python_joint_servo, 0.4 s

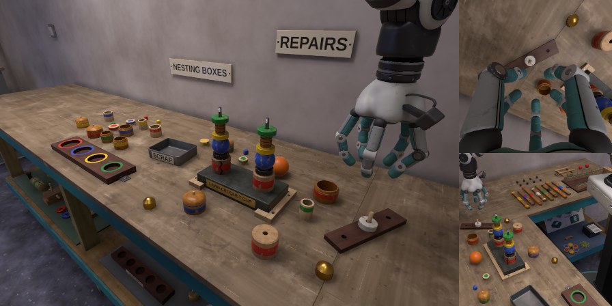R joints 22 55 66 0 59 -105, 696 -251 159, 1 0 -100, 11 99 0, 57, tips 0 -38 146, 35 -10 147, 21 30 146, -20 29 146, -35 -10 147. Torso joints 786. Base. Camera 232 -396 387, 57 69 -45, 77 -64 -1
arm.servo_j([0.376, 0.957, 1.147, 0.001, 1.024, -1.835])
arm.gripper.move(0.057)
arm.move_thumb(0.000, -0.038, 0.146)
arm.move_index(0.035, -0.010, 0.147)
arm.move_middle(0.021, 0.030, 0.146)
arm.move_ring(-0.020, 0.029, 0.146)
arm.move_little(-0.035, -0.010, 0.147)
torso.move(0.786)
base.move(0.000, 0.000, 0.000)

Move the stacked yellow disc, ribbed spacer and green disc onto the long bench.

arm.servo_j([0.274, 0.732, 1.380, 0.000, 1.030, -1.001])
arm.gripper.move(0.066)
arm.move_thumb(0.000, -0.042, 0.146)
arm.move_index(0.039, -0.012, 0.147)
arm.move_middle(0.024, 0.033, 0.146)
arm.move_ring(-0.024, 0.033, 0.147)
arm.move_little(-0.039, -0.013, 0.147)
